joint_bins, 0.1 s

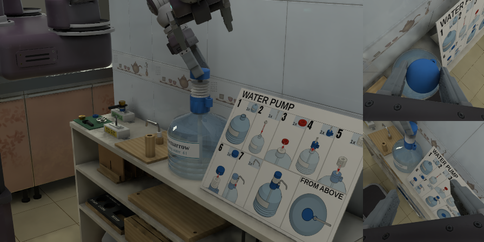R joints 58 -5 32 134 69 47 -5, 299 -282 452, 56 39 -73, 80 -48 36, 94. L joints -18 25 52 76 91 19 58, 491 -28 305, 31 -43 -85, -80 -60 2, 57. Torso joints 929. Base. Camera -337 -1069 583, 56 77 -31, 81 -59 -1

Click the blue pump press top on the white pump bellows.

128 128 128 128 128 128 128 255 128 130 131 124 131 128 125 127 128 128 128 128
